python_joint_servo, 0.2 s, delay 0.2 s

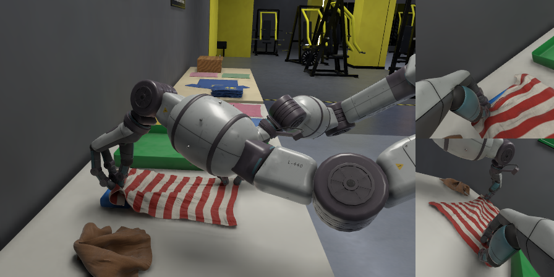R joints 60 44 -48 123 22 -68 45, 690 -105 25, 23 7 -97, 93 27 25, 16, tips 21 40 153, 30 76 155, 6 76 155. L joints 87 11 -43 63 27 -74 28, 987 44 71, 0 0 -100, -100 7 0, 0, tips 20 -46 155, 30 -62 155, 6 -61 153. Torso joints 452. Base. Camera 701 849 465, 6 -95 -32, -100 -7 2
right.servo_j([1.048, 0.773, -0.837, 2.143, 0.383, -1.184, 0.788])
right.gripper.move(0.016)
right.move_thumb(0.021, 0.040, 0.153)
right.move_index(0.030, 0.076, 0.155)
right.move_middle(0.006, 0.076, 0.155)
left.servo_j([1.516, 0.195, -0.750, 1.097, 0.473, -1.291, 0.486])
left.gripper.move(0.000)
left.move_thumb(0.020, -0.046, 0.155)
left.move_index(0.030, -0.062, 0.155)
left.move_middle(0.006, -0.061, 0.153)
torso.move(0.452)
base.move(0.000, 0.000, 0.000)

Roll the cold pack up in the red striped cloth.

right.servo_j([1.042, 0.772, -0.839, 2.138, 0.375, -1.175, 0.789])
right.gripper.move(0.020)
right.move_thumb(0.021, 0.036, 0.154)
right.move_middle(0.005, 0.077, 0.154)
left.servo_j([1.552, 0.181, -0.741, 1.059, 0.484, -1.299, 0.465])
left.move_thumb(0.024, -0.071, 0.146)
left.move_index(0.029, -0.050, 0.149)
left.move_middle(0.006, -0.058, 0.152)
